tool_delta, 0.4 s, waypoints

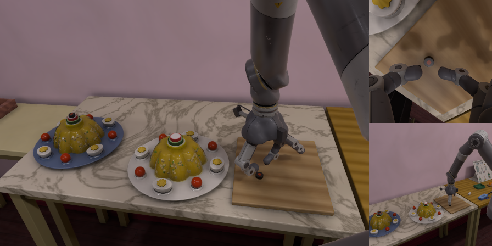R 173 540 614, 2 100 1, 84 -2 55, 25, tips 0 -26 158, 30 122 159, 0 23 160, -30 125 157. Base. Camera 592, -4 53 85, 100 7 0

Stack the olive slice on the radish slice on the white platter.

R500500501500500500499t500500500i500503497m500500500r500500500 B500500500
